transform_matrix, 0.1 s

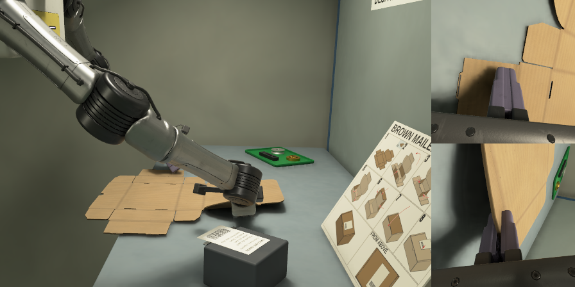R 570 1 861, 2 84 -54, -11 54 83, 2. L 355 361 844, 59 -32 -74, 4 -91 42, 0. Base. Camera 548 -1072 1253, -4 97 -22, 100 5 2
right matrix: -0.993 -0.114 0.017 0.570 -0.048 0.540 0.840 0.001 -0.105 0.834 -0.542 0.861; gripper: 0.002
left matrix: 0.806 0.036 0.591 0.355 0.276 -0.906 -0.320 0.361 0.524 0.421 -0.740 0.844; gripper: 0.000
base: 0.000 0.000 0.000

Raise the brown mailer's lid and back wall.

right matrix: -0.993 -0.117 0.019 0.570 -0.048 0.542 0.839 0.001 -0.108 0.832 -0.544 0.861; gripper: 0.000
left matrix: 0.806 0.037 0.591 0.354 0.276 -0.907 -0.318 0.361 0.524 0.419 -0.741 0.835
